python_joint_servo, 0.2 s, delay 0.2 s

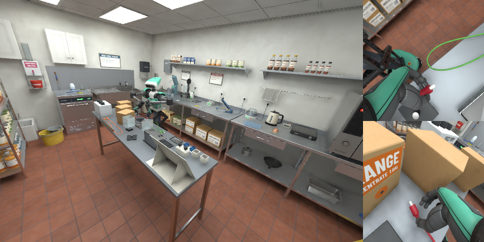R joints 97 -3 -98 88 -113 107 -24, 445 98 913, 13 17 -98, 45 -89 -10, 31, tips 15 24 125, 24 70 126, 6 70 125, -10 40 66, -21 39 60. L joints 126 81 -124 134 -95 88 48, 378 309 929, 61 6 -79, 79 -12 60, 16, tips 15 -31 124, 24 -62 126, 7 -62 124, -10 -43 56, -22 -42 51. Torso joints 244. Base. Camera 1372 1922 1679, -68 -62 -38, -70 71 9
right.servo_j([1.685, -0.059, -1.705, 1.528, -1.968, 1.863, -0.414])
right.gripper.move(0.031)
right.move_thumb(0.015, 0.024, 0.125)
right.move_index(0.024, 0.070, 0.126)
right.move_middle(0.006, 0.070, 0.125)
right.move_ring(-0.010, 0.040, 0.066)
right.move_little(-0.021, 0.039, 0.060)
left.servo_j([2.207, 1.421, -2.162, 2.339, -1.663, 1.543, 0.841])
left.gripper.move(0.016)
left.move_thumb(0.015, -0.031, 0.124)
left.move_index(0.024, -0.062, 0.126)
left.move_middle(0.007, -0.062, 0.124)
left.move_ring(-0.010, -0.043, 0.056)
left.move_little(-0.022, -0.042, 0.051)
torso.move(0.244)
base.move(0.000, 0.000, 0.000)

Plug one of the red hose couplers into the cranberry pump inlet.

right.servo_j([1.665, -0.083, -1.702, 1.455, -1.957, 1.868, -0.371])
right.move_middle(0.006, 0.069, 0.125)
left.gripper.move(0.001)
left.move_thumb(0.018, -0.052, 0.117)
left.move_index(0.022, -0.051, 0.123)
left.move_middle(0.006, -0.052, 0.120)
left.move_ring(-0.010, -0.042, 0.056)
left.move_little(-0.021, -0.041, 0.051)
